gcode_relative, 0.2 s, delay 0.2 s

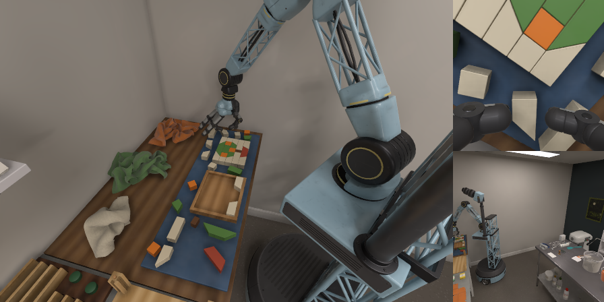R 681 8 63, 1 5 -100, 36 93 6, 31, tips 0 -28 158, 30 125 157, 0 26 161, -30 124 157. Camera 16 605 687, 56 -51 -65, -66 -75 3

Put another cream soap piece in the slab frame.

G91 G1 X0.9 Y-0.4 Z-0.5 A0.0 B0.0 C0.0 S30.9
